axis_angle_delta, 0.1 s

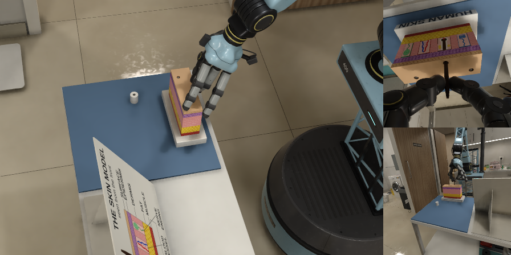R 679 18 1012, 45 -3 -89, 20 98 7, 1, tips 0 -14 175, 30 99 175, 0 11 177, -30 100 174. Camera 1026 1064 2237, -19 -58 -79, -97 22 7

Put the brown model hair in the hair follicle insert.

position: 0.0 0.1 -0.6; gripper: 0.0; thumb: 0.0 0.8 -0.3; index: 0.0 0.0 0.0; middle: 0.0 -1.2 -0.6; ring: 0.0 0.0 0.0
